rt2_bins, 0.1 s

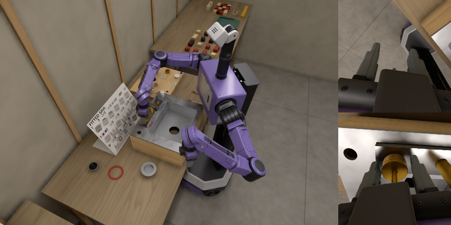R 513 -4 211, 0 0 -100, -34 -94 0, 54. L 340 399 327, 0 0 -100, 0 -100 0, 51. Base. Camera 540 917 1323, -13 -64 -76, -98 20 0

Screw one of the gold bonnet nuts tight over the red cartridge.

0 128 128 128 128 128 128 216 128 128 128 128 128 128 117 128 128 128
